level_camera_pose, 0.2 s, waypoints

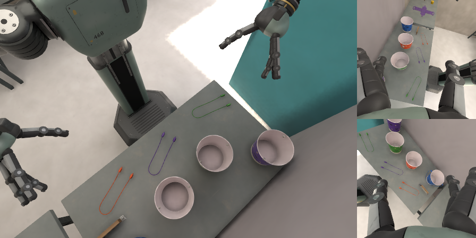R -320 490 78, 68 70 -22, 3 -33 -94, 126, tips 0 -76 145, 23 103 129, 0 74 147, -23 103 129. L 191 481 364, -56 57 -60, -77 -8 63, 126, tips 0 76 145, 23 -102 130, 0 -74 147, -23 -102 130. Base. Camera 1029, -1 94 34, 100 1 0
R420623269568570478503467406126t500500500i500500500m500500500r500500500 L548620341444557440423492563126t500500500i500500500m500500500r500500500 B500500500

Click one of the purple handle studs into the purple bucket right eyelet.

R420622270568570478503467406126 Li500499499r500499499 B514488510
